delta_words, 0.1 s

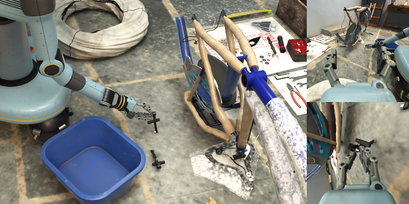R 53 1404 1333, 83 54 11, -46 79 -41, 9. L -182 1092 1875, 64 7 -76, -76 -7 -64, 104. Camera 1495, 3 70 71, 100 -5 0

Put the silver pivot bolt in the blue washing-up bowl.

R left 9 down 7 away 17 ccw 1 tipleft 2 open 1 L right 0
